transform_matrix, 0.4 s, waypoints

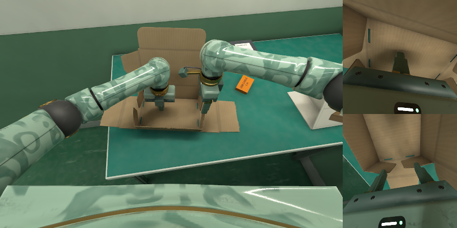R 457 -119 93, -3 0 -100, 100 2 -3, 75. L 474 43 23, -1 0 -100, -2 -100 0, 0. Base. Camera 118 0 594, 49 0 -87, 0 -100 0
right matrix: -0.024 0.999 -0.029 0.457 1.000 0.024 0.000 -0.119 0.001 -0.029 -1.000 0.093; gripper: 0.075
left matrix: 1.000 -0.020 -0.005 0.474 -0.020 -1.000 0.000 0.043 -0.005 0.001 -1.000 0.023; gripper: 0.000
base: 0.000 0.000 0.000

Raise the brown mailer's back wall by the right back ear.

right matrix: -0.024 1.000 0.005 0.461 1.000 0.024 0.000 -0.120 0.000 0.005 -1.000 0.085; gripper: 0.068
left matrix: 0.999 -0.046 -0.009 0.467 -0.046 -0.999 -0.002 0.076 -0.009 0.002 -1.000 0.106
